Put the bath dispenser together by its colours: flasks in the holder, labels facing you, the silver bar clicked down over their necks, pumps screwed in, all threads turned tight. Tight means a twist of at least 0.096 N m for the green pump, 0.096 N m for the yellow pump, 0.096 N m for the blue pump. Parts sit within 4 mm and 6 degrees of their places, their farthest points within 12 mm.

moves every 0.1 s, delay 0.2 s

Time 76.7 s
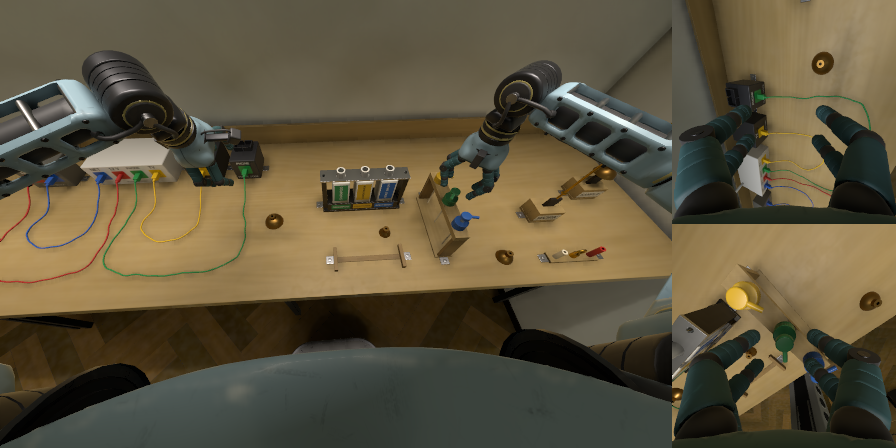C558 R575604343500600500578500438048t519468631i519532631m481532631r481469631e616552278 L436588344498591542506543410066t519541631i519458631m481458631r481541631e381547268

R499518498500498500500t500505500i500495500m500495500r500504500
R499522499500498500500t500505500i500495500m500495500r500504500
R499524499t500505500i500495500m500495500r500504500
R499522499t500505500i500495500m500495500r500504500
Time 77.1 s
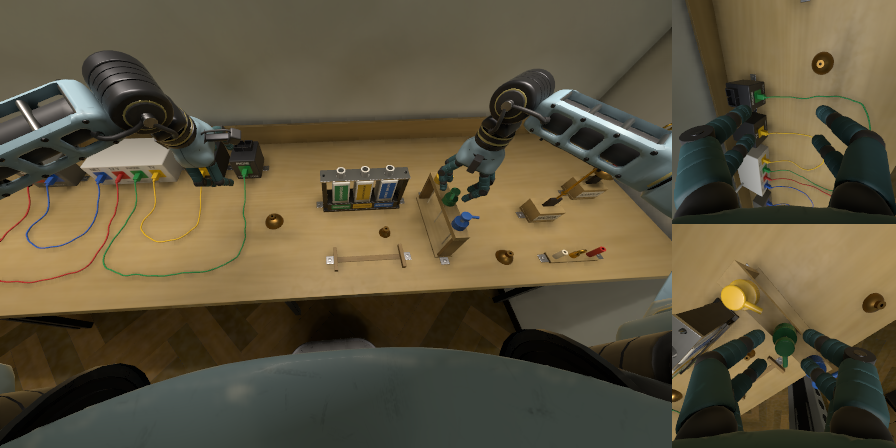C558 R575607343500600500579500439038t519473631i519527631m481527631r481472631e616553278 L436588344498591542506543410066t519541631i519458631m481458631r481541631e381547268

R499518499501499500500t500505500i500495500m500495500r500504500
R499511498t500505500i500495500m500495500r500504500
Rt500505500i500496500m500495500r500504500
Rt500505500i500496500m500495500r500504500
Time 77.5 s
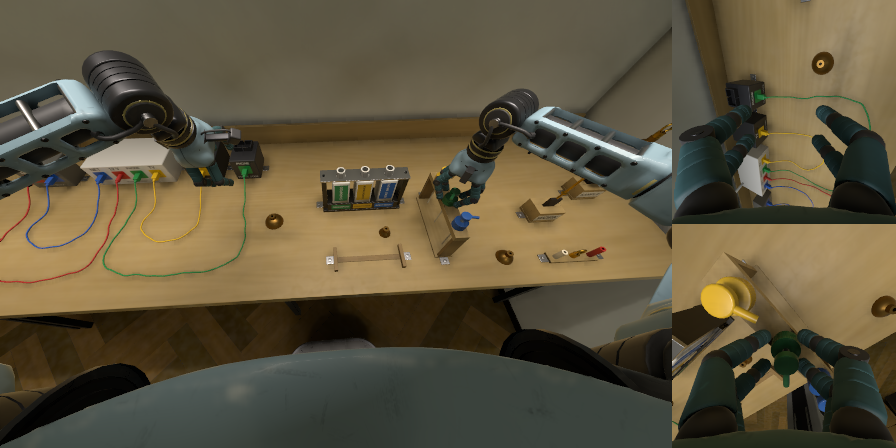C558 R575615343500600499580500440025t519480631i519521631m481521631r481477631e616555278 L436588344498591542506543410066t519541631i519458631m481458631r481541631e381547268

R500498499t500505500i500496500m500495500r500504500
R500491499t500505500i500495500m500495500r500504500
R500481499t500499500i500501500m500501500r500504500
R500465499m500501500r500504501
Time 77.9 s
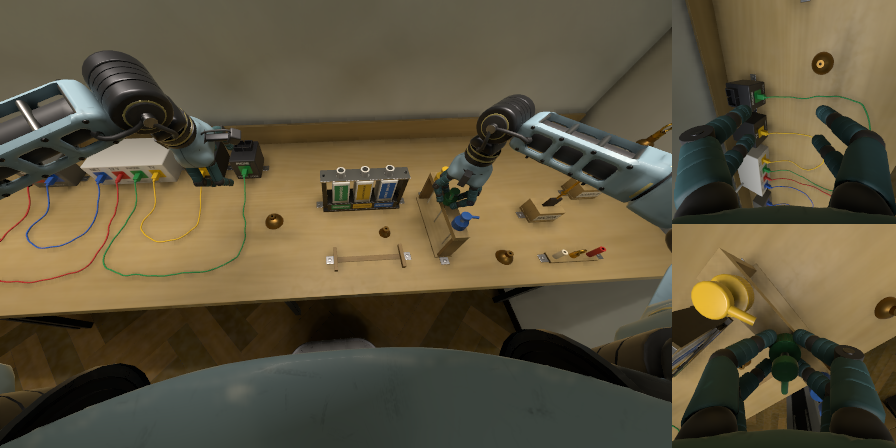C558 R575616343500600500581500441015t519485631i519517631m481516631r481482631e616555278 L436588344498591542506543410066t519541631i519458631m481458631r481541631e381547268

R500452499t500504498i500495498m500495498r500502499
R500440499t500509497i500488496m500488496r500507497
R497436500500498500500t500512496i500483494m500483493r500512494e495482508 Le501501501
R482442504499487500500t500511496i500485494m500484493r500513494e488481517
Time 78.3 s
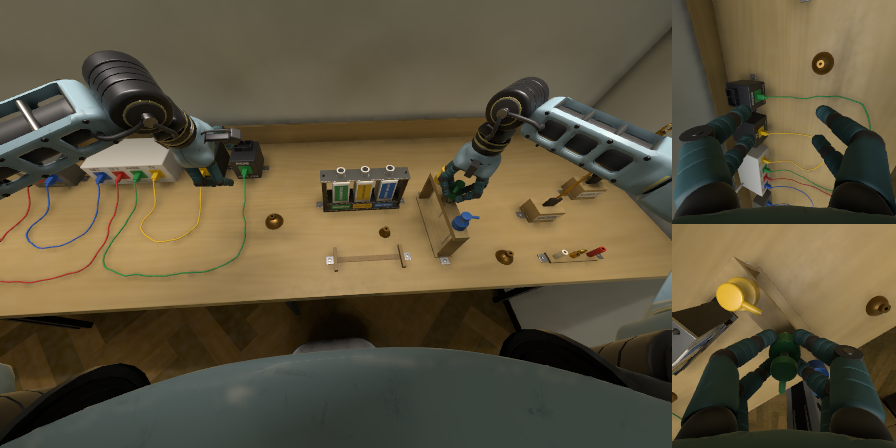C558 R575607343500600500581500441015t519486631i519517631m481515631r481485631e616553278 L436588344498591542506542410066t519541631i519458631m481458631r481541631e381547268

R464453509499473500500m500486494e479484528
R447468514499462500500
R436478517500457500500
R430486518500455500500
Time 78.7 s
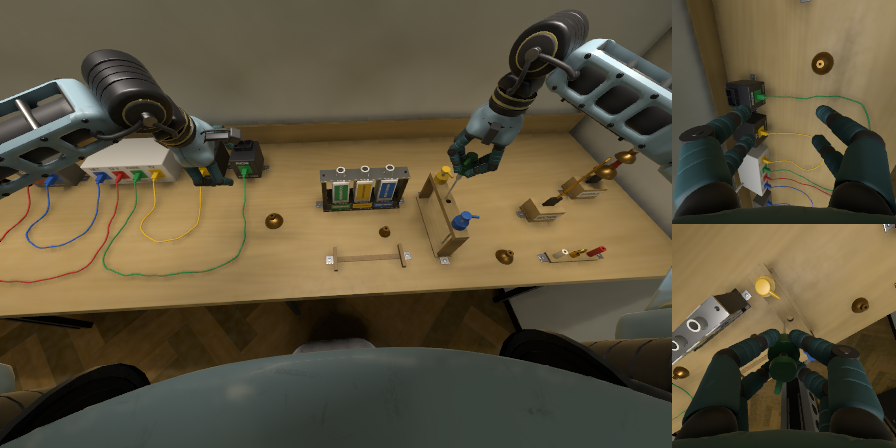C558 R572589344499600500585501447008t519489630i519513630m481511630r481488629e613547282 L436588344498590543506543410066t519541631i519458631m481458631r481541631e381547268

R428489518501455500500
R428491518501456500500
R428492519501457501500
R428494519501459501500
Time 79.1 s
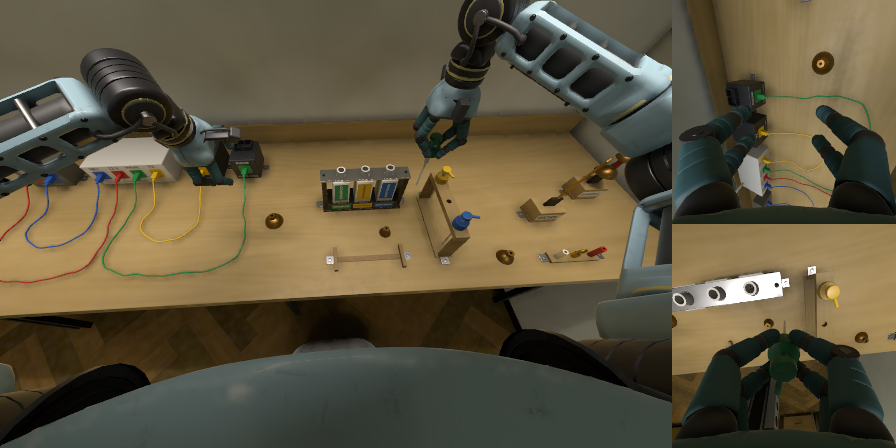C558 R549581350500600499600500499008t520489630i519513630m481511630r481488629e600544296 L436588344498591542506542410066t519541631i519458631m481458631r481541631e381547268

R428495519501462501500
R430497518501466501500
R434497517501471501500t499510496r500510496
R446498514501478501500
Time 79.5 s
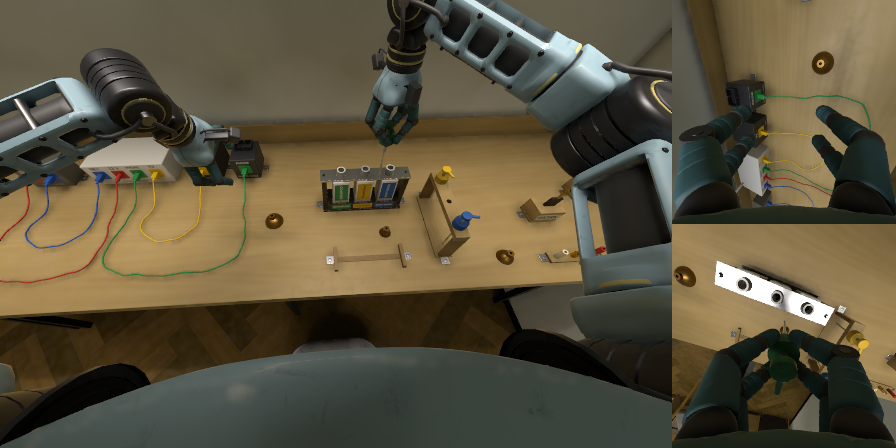C558 R525579357500600499589500546008t520489630i519513630m481511630r481488629e579542306 L436588343498591542506543410066t519541631i519458631m481458631r481541631e382547268

R460499510502485500500
R478500506502492500500
R491500502
R499500500501499501500t499508497i501489496m501489496r501508498
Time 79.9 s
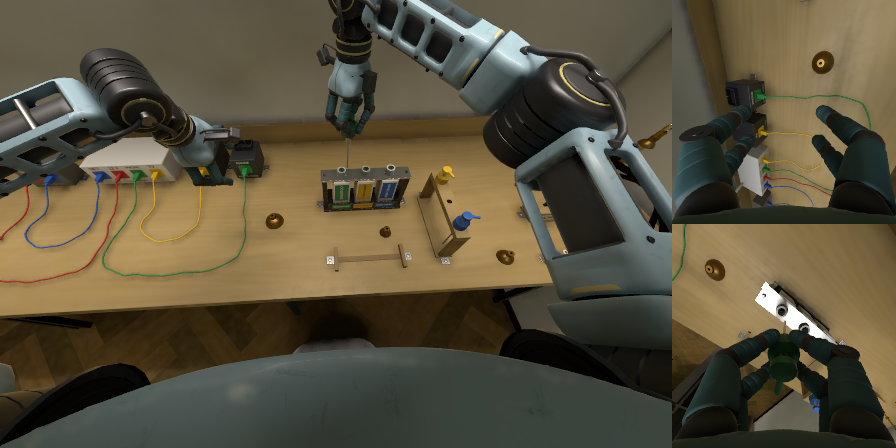C558 R506578362500600499572501569008t520489630i519513630m481511630r481488629e559539309 L436588343498591542506542410066t519541631i519458631m481458631r481541631e382547268

Rt499507498i501491497m501492497r501505499
Rt499507497i501491496m501492497r501506498
Ri501491496m501491496
R501500499500499500500i501491496m501491496r501506497
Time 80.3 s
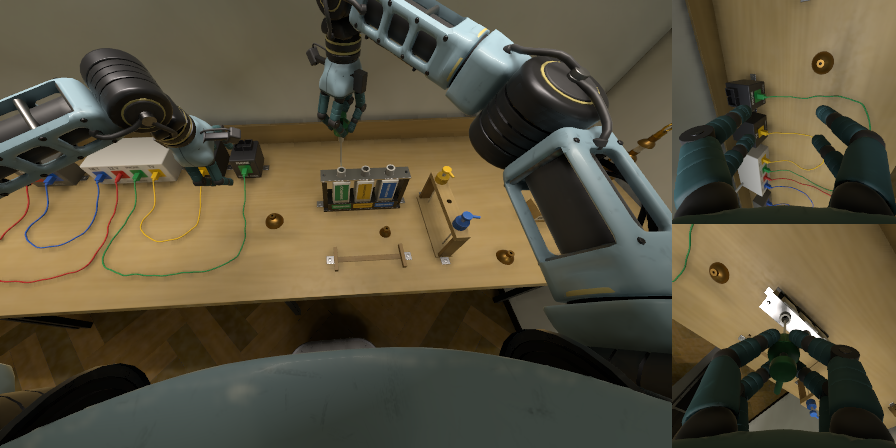C558 R503578363500600500570500571008t520488630i519513630m481511630r481487630e555539309 L436588343498591542506543410066t519541631i519458631m481458631r481541631e382547268

R502501499500497500500
R502501499500495500500
R502502499500493500500
R502502499500493500500
